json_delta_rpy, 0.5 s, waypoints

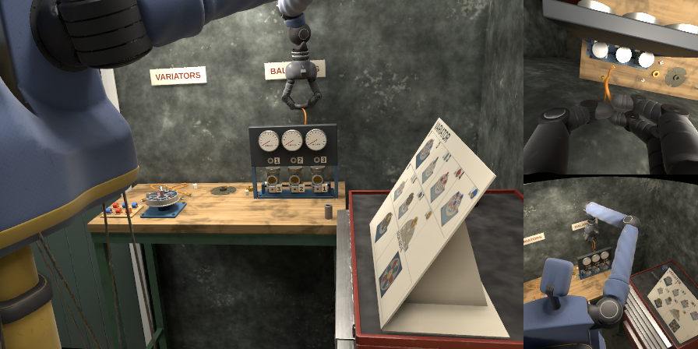R 980 -203 295, 8 4 -100, -45 90 0, 0, tips 0 -7 159, 15 10 156, -15 7 162. Base. Camera -548 -873 579, 83 47 -30, 47 -88 -7

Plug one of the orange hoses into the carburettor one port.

{"arm": {"position": {"x": 0.0, "y": 2.9, "z": 6.0}, "rotation": {"roll": 0.3, "pitch": 0.0, "yaw": 0.1}, "thumb": {"thumb_x": 0.0, "thumb_y": 21.8, "thumb_z": -18.1}, "index": {"index_x": 0.0, "index_y": -7.6, "index_z": -4.8}, "middle": {"middle_x": 0.0, "middle_y": -22.5, "middle_z": -15.5}}, "base": {"forward": 0.0, "left": 0.1, "turn_left": 0.0}}
